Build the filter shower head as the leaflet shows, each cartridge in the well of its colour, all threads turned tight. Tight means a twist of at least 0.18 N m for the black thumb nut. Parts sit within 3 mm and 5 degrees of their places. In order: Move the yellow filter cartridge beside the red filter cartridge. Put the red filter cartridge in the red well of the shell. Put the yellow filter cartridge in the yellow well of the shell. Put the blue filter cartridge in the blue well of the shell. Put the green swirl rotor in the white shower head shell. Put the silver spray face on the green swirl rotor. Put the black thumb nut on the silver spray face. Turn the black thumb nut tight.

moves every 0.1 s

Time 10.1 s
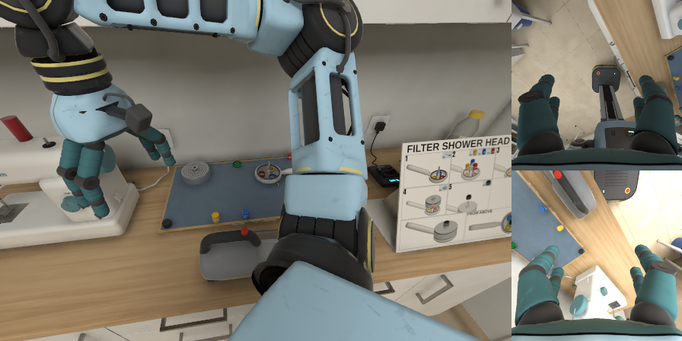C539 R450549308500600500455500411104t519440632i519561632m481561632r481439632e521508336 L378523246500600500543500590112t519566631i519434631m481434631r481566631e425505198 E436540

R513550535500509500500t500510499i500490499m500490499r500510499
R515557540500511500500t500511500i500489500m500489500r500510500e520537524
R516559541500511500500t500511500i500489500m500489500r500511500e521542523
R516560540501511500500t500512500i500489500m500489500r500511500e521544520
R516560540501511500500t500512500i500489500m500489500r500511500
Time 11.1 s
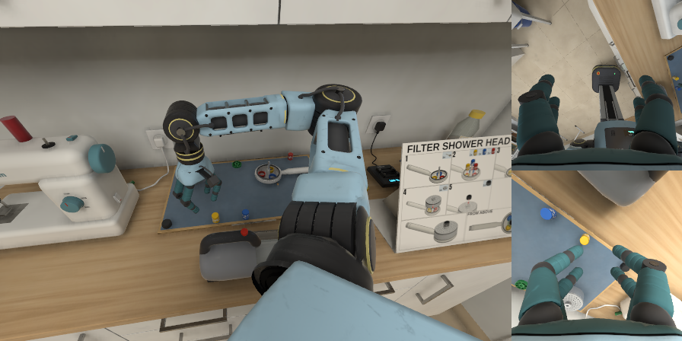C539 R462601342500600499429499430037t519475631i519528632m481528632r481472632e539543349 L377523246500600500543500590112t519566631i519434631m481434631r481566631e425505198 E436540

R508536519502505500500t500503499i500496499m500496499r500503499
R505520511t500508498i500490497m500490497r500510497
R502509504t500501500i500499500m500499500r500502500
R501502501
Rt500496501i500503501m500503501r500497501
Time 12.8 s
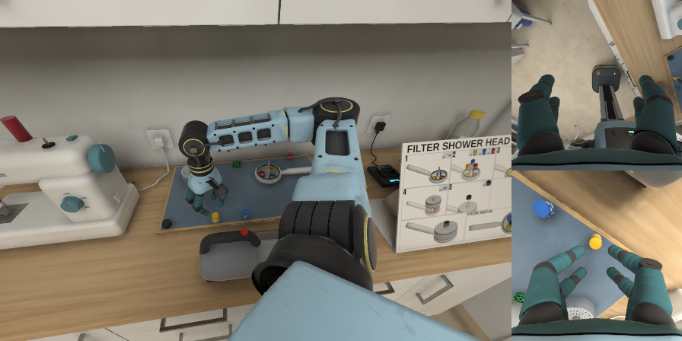C539 R464613348500600500426500433030t519476631i519523631m481523631r481476631e540548349 L377523246500600500543500590112t519566631i519434631m481434631r481566631e424505198 E436540

R501519499500500500500
R501516499
R501513499t500505500i500495500m500495500r500505500
R501509499
Rt500505500i500495500m500495500r500505500
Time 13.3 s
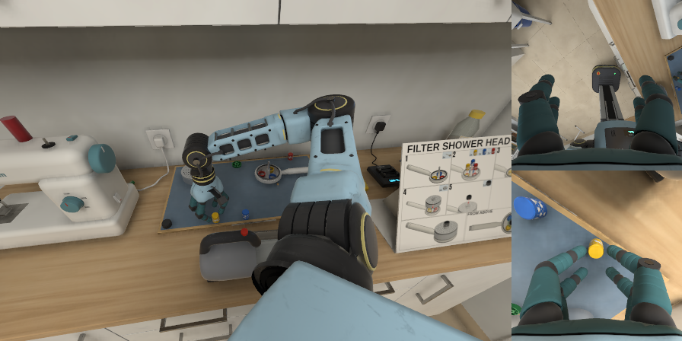C539 R464620348500600500426500433027t519479631i519522631m481522631r481478631e539547349 L377523246500600500543500590112t519566631i519434631m481434631r481566631e425505198 E436540

Rt500505500i500495500m500495500r500505500
Rt500501500i500499500m500499500r500501500
Rt500504499i500493498m500493498r500507498
Rt500507497i500488495m500489496r500511496
Rt500509496i500485494m500487494r500513494
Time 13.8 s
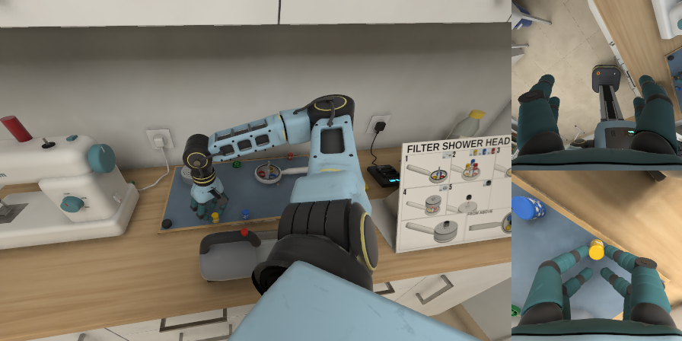C539 R464621348500600500426500433018t519483631i519517631m481513630r481486630e539547349 L377523246500600500543500590112t519566631i519434631m481434631r481566631e425505198 E436540

R501496498t500510496i500485494m500489495r500511495
R501483498
R501467499m500495499r500505499
R503447502t500510497i500484494
R507436507500502500500m500495498r500505498
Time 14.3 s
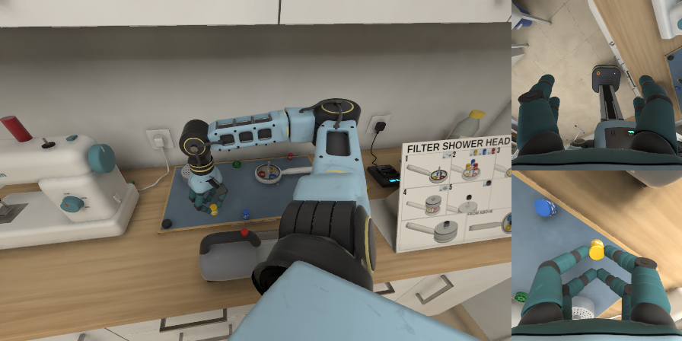C539 R464612348500600500426500433016t519484630i519516630m481506627r481493627e541549349 L377523246500600500543500590112t519566631i519434631m481434631r481566631e425505198 E436540

R520446524500511500500
R535465542500521499500e519543492
R546485555500528499500
R552496561500530499500
R553500562500530498500e515525488
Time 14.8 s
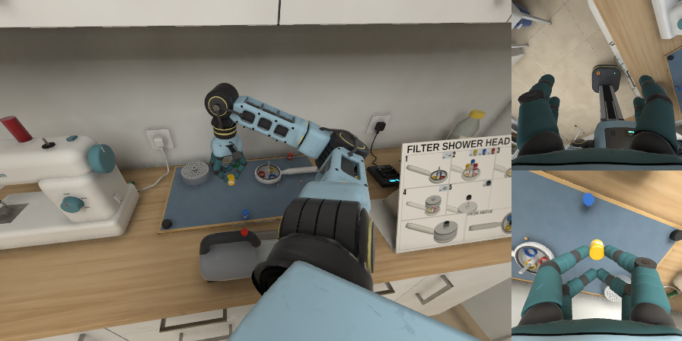C539 R480597368498600499409498460016t519484630i519516631m481506627r481494627e548566345 L377523246500600500543500590112t519566631i519434631m481434631r481566631e424505197 E436540

R553501562500530498500e515507491
R552500562501530498500e510496496
R552499562502531498500e505494499
R552499563502531498500
R552503562502531498500
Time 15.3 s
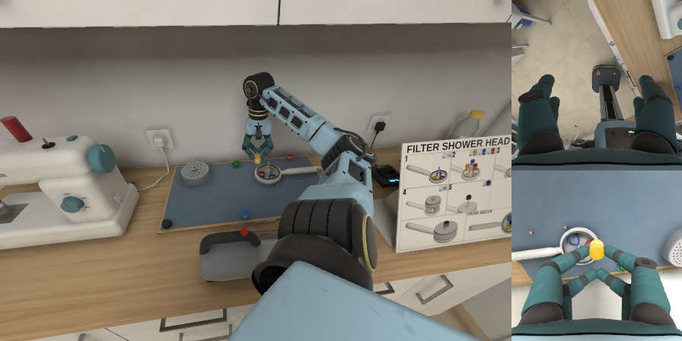C539 R502598396499600498400499503016t519484630i519516631m481506627r481494627e552568343 L377523246500600500543500590112t519566631i519434631m481434631r481566631e424505197 E436540

R549513558501529499500
R543525551502525499500
R530531535502517499500
R518531519
R507521507
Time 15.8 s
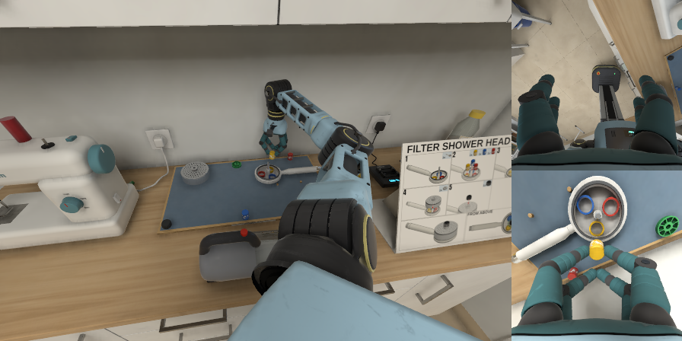C539 R515607412499600498405500530016t519484630i519516631m481506627r481494627e549564345 L377523246500600500543500590112t519566631i519434631m481434631r481566631e424505197 E436540

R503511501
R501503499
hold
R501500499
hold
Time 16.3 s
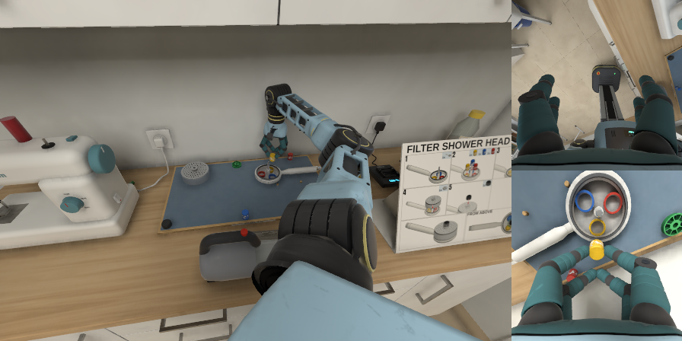C539 R516611413500600500405500531016t519484630i519516631m481506627r481494627e549565344 L377523246500600500543500590112t519566631i519434631m481434631r481566631e424505197 E436540

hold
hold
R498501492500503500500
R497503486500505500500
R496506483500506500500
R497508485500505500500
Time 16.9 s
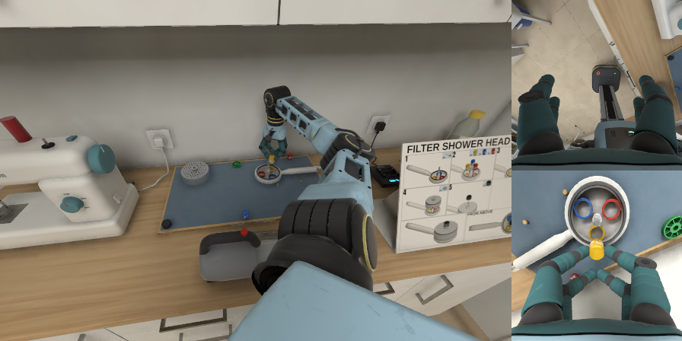C539 R515612410500600500406500535016t519484630i519516631m481506627r481494627e551568343 L377523246500600500543500590112t519566631i519434631m481434631r481566631e424505197 E436540

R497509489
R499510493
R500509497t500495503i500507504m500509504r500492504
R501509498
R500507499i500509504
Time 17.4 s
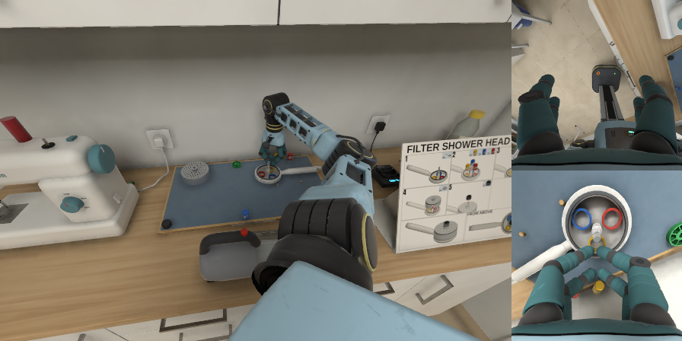C539 R514616408500600500407500537006t519488630i519510630m481511629r481490629e552570342 L377523246500600500543500590112t519566631i519434631m481434631r481566631e424505197 E436540

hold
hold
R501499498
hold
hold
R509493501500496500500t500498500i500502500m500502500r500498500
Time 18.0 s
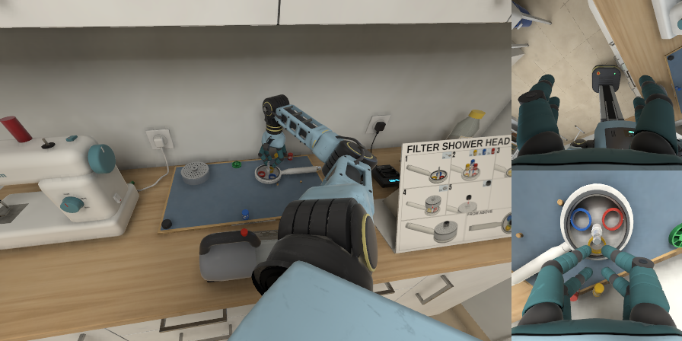C539 R514618408500600500407500537012t519485631i519514631m481515631r481486631e552571342 L377523246500600500543500590112t519566631i519434631m481434631r481566631e424505197 E436540

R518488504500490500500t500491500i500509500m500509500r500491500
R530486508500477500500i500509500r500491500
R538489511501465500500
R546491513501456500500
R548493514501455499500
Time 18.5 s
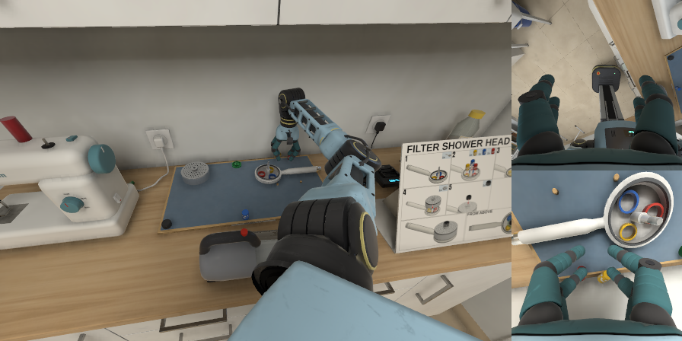C539 R528613412499600500400499495030t519477631i519523631m481523631r481477631e554570341 L377523246500600500543500590112t519566631i519434631m481434631r481566631e424505197 E436540

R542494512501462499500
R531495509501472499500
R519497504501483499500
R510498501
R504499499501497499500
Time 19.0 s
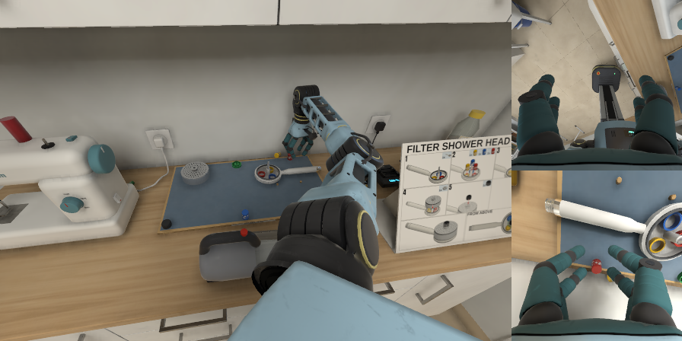C539 R539612416499600500407499463030t519477631i519523631m481523631r481477631e554568341 L377523246500600500543500590112t519566631i519434631m481434631r481566631e424505197 E436540

hold
hold
R501499499500500500500
hold
hold
R500499498
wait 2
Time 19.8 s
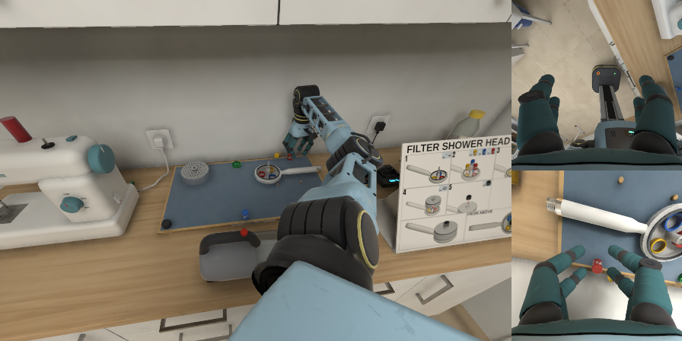C539 R539612416500600500407500462030t519477631i519523631m481523631r481477631e554568341 L377523246500600500543500590112t519566631i519434631m481434631r481566631e424505197 E436540

R497506505503500501500
R494513511506500502500
R493518513507500503500
R495518510
R498517504503500502500
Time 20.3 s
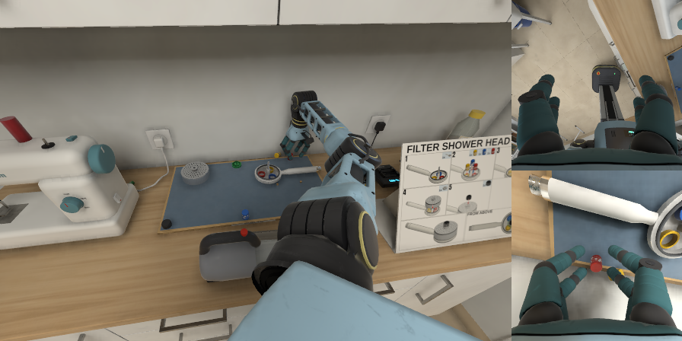C539 R537617420498600506407500462030t519477631i519523631m481523631r481477631e553569341 L377523246500600500543500590112t519566631i519434631m481434631r481566631e424505197 E436540

R500515501t500506500i500495500m500495500r500505500
R500510498
Rt500506500i500495500m500495500r500505500
Rt500505500i500495500m500495500r500505500
Ri500495500m500495500r500505500
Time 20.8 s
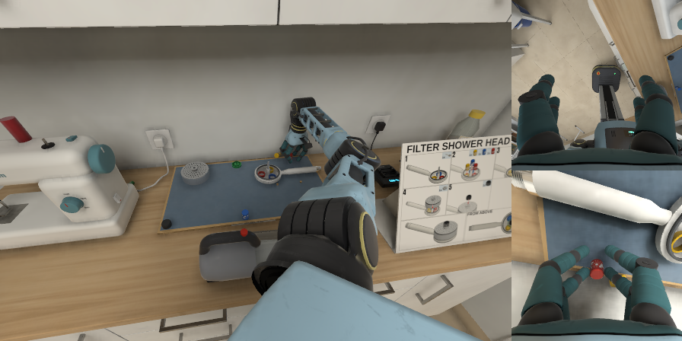C539 R537622421497600507407500462019t519483631i519518631m481518631r481482631e553570341 L377523246500600500543500590112t519566631i519434631m481434631r481566631e424505197 E436540

Rt500503499i500497499m500497499r500503499
Rt500505498i500493497m500492497r500508497
Rt500508496i500489495m500487494r500513494
Rt500508497i500488495m500485494r500515494
Rt500505497m500485494r500515494
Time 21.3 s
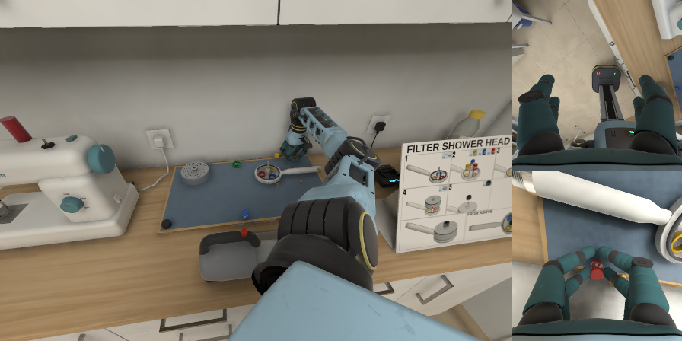C539 R537622421497600507407500462000t519492628i519507627m481516630r481484631e553570341 L377523246500600500543500590112t519566631i519434631m481434631r481566631e424505197 E436540

hold
Rt500499500i500501500m500490496r500511496
R501498498500498500500t500494502i500508503m500497499r500503499
R501497497500491500500
R502495496500482500500t500499501i500501501m500491497r500509497
R503495494501473500500t500506498i500492496m500485494r500515494
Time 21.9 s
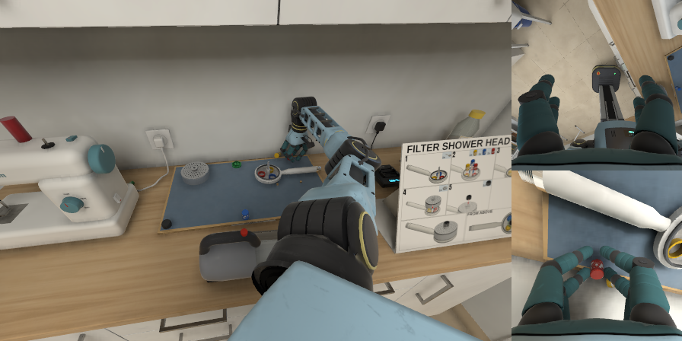C539 R537621420496600507413500451006t519488629i519511629m481517631r481483631e554570341 L377523246500600500543500590112t519566631i519434631m481434631r481566631e424505197 E436540

R503496492501466500500i500490496m500484494r500516494
R503498491500463500500m500485494r500515494
R503499491500462500500
R504499492500462500500t500496501i500505502m500494498r500506498
R504499492500462500500t500495502i500508503m500497499r500503499
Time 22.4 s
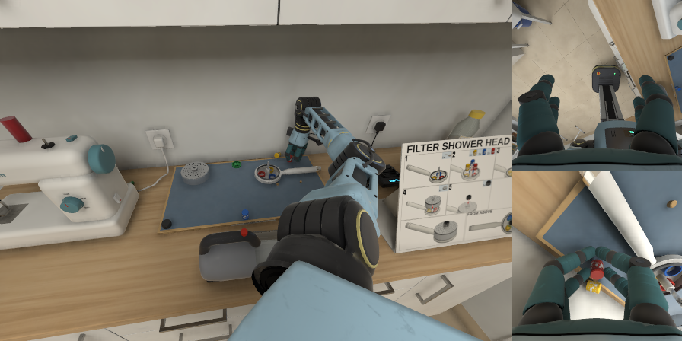C539 R538621417492600504452500412000t519491628i519507627m481517630r481483631e556571339 L377523246500600500543500590112t519566631i519434631m481434631r481566631e424505197 E436540

R503499492500462500500t500495502
R503499492500463500500t500501500i500500499m500491497r500509497
R503501493501470500500t500506497i500491496m500485494r500515494
R502503494501478500500
R501503496t500500499i500498499m500490496r500510496
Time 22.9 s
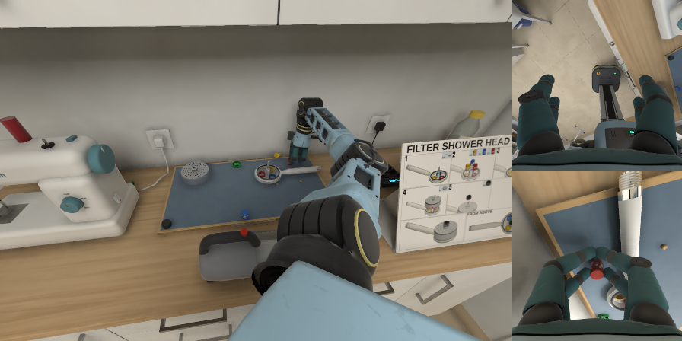C539 R539621415491600501493500400000t519492628i519506627m481517630r481484630e557571339 L377523246500600500543500590112t519566631i519434631m481434631r481566631e424505197 E436540

R501501497500495500500t500490502i500510503m500500499r500500499
Rt500485504i500517505m500506501r500494501
Rt500487503i500516504m500507501r500493501
Rm500507501r500493501
Rm500504500r500496500
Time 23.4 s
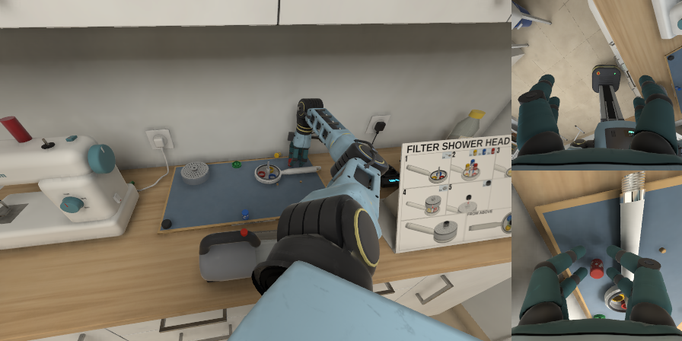C539 R539622415491600500498500400028t519477631i519522631m481523631r481477631e557571339 L377523246500600500543500590112t519566631i519434631m481434631r481566631e424505197 E436540

Rm500501500
R499499499500500499500
R490499499500500497500
R481498499500500495500
R475498499500500494500
R476498499500500494500
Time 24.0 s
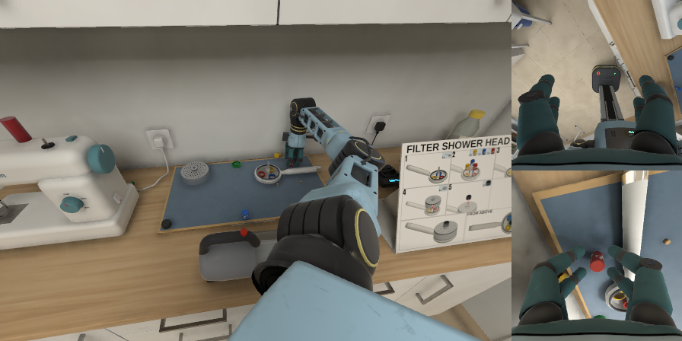C539 R534622415496600500498500400030t519477631i519523631m481524631r481476631e555569340 L377523246500600500543500590112t519566631i519434631m481434631r481566631e424505197 E436540

R483498499
R491498498500500498500
R497498498
hold
hold
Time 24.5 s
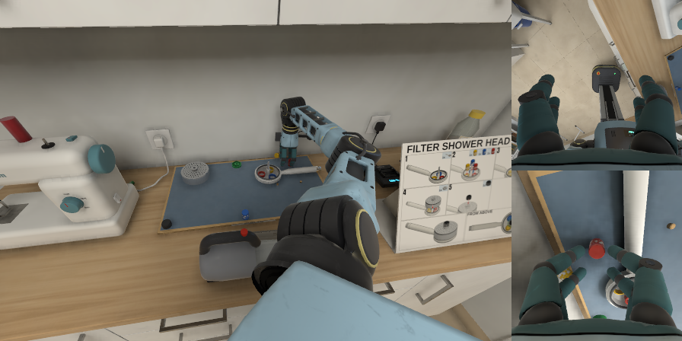C539 R529621415500600500498500400030t519477631i519523631m481524631r481476631e553567342 L377523246500600500543500590112t519566631i519434631m481434631r481566631e424505197 E436540

hold
Rt500505500i500495500m500495500r500505500
hold
hold
Rt500505500i500495500m500495500r500505500
Rt500504500i500496500m500495500r500505500
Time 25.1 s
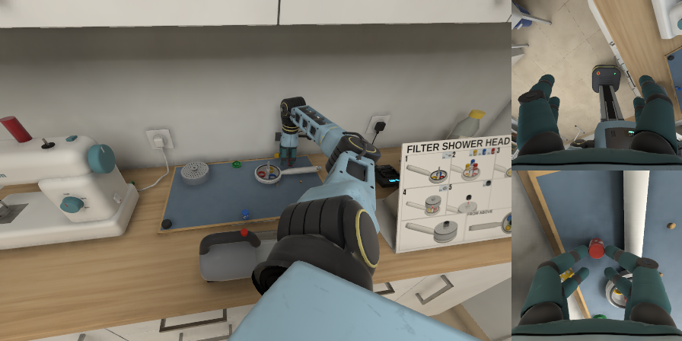C539 R529621415500600500498500400021t519481631i519519631m481519631r481480631e553567342 L377523246500600500543500590112t519566631i519434631m481434631r481566631e424505197 E436540

Rt500501500i500499500
Rt500503499i500494498m500496499r500504499
Rt500507497i500488495m500491496r500509496
R500497498t500511496i500483493m500487494r500513494
R501484498t500510496
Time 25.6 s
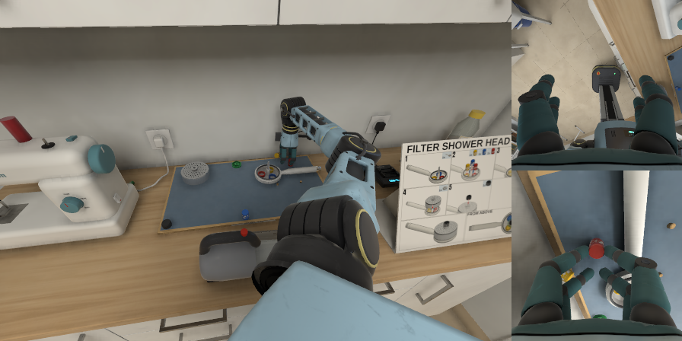C539 R529621415500600500498500400017t519484631i519516631m481509628r481490628e553567342 L377523246500600500543500590112t519566631i519434631m481434631r481566631e424505197 E436540

R500468498t500511496i500483494m500492497r500508497
R495449495
R487439491500499500500
R469446482500496500500
R451463473500493500500
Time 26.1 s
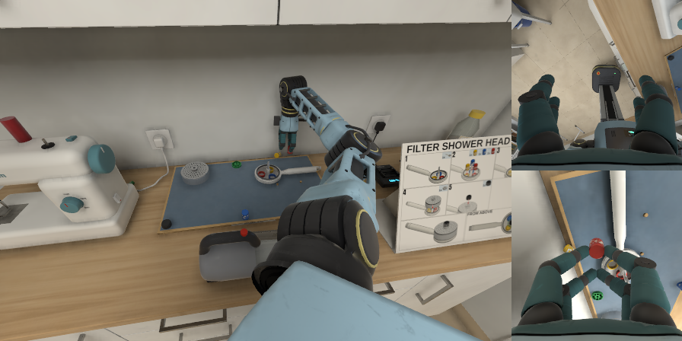C539 R525602413500600500499500400016t519484630i519516631m481506627r481493627e553564343 L377523246500600500543500590112t519566631i519434631m481434631r481566631e424505197 E436540

R437482465500491500500
R433496462499490500500
R436512463499491500500
R444525467499492501500
R462533477499495501500
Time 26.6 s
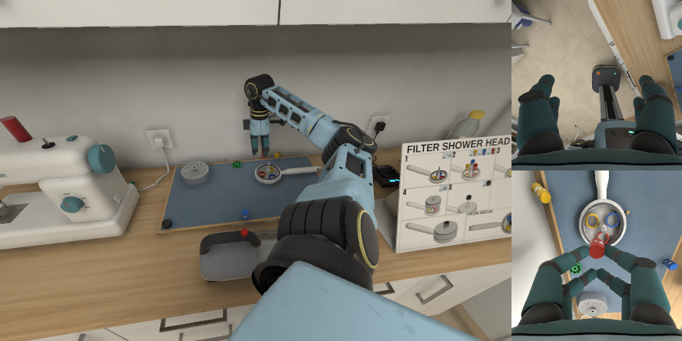C539 R499602399501600501512501401016t519484630i519516631m481506627r481493627e551563344 L377523246500600500543500590112t519566631i519434631m481434631r481566631e424505197 E436540

R479532486
R493522494
R498512497
hold
hold
